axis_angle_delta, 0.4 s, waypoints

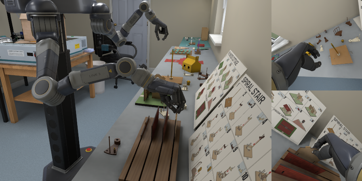R 665 -200 115, 37 7 -93, 91 18 37, 0, tips 15 40 123, 23 52 125, 7 52 125, -10 40 59, -21 38 54. L 359 521 281, 2 -1 -100, -87 -49 -1, 18, tips 15 -30 125, 23 -63 125, 6 -63 125, -10 -40 66, -21 -39 60. Base. Camera 817 -878 438, -40 85 -35, 91 42 0

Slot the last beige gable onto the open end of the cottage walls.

right position: 0.0 0.0 0.2; rotation: 0.41 -0.91 -0.10 0.1; thumb: 0.5 2.8 -1.4; index: -0.4 -1.8 -0.9; middle: -0.2 -1.7 -1.1; ring: 0.0 0.0 0.0; little: 0.1 -0.1 0.0
left position: 0.0 0.0 0.1; gripper: 1.8; thumb: 0.0 0.0 0.0; index: 0.0 0.0 0.0; middle: 0.0 0.0 0.0; ring: 0.0 0.0 0.0; little: 0.0 0.0 0.0
base: 0.0 0.0 0.0
